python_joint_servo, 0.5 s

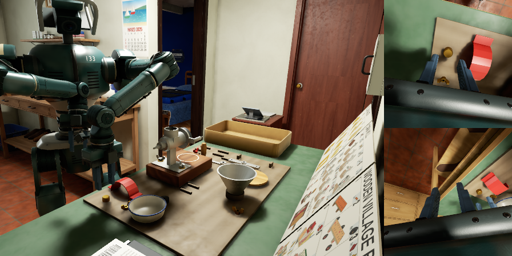R joints 91 6 -105 135 -111 97 -31, 259 -27 126, 34 -12 -93, 33 94 0, 33. L joints 98 10 -120 86 -79 62 -84, 457 13 71, 0 -1 -100, -40 92 -1, 37. Torso joints 469. Base. Camera 1195 -142 450, -82 51 -27, 53 85 3
right.servo_j([1.581, 0.100, -1.839, 2.349, -1.942, 1.693, -0.535])
right.gripper.move(0.033)
left.servo_j([1.704, 0.166, -2.090, 1.508, -1.388, 1.083, -1.469])
left.gripper.move(0.037)
torso.move(0.469)
base.move(0.000, 0.000, 0.000)

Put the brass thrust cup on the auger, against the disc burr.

right.servo_j([1.581, 0.099, -1.839, 2.348, -1.941, 1.693, -0.535])
left.servo_j([1.638, 0.145, -2.118, 1.465, -1.428, 1.041, -1.469])
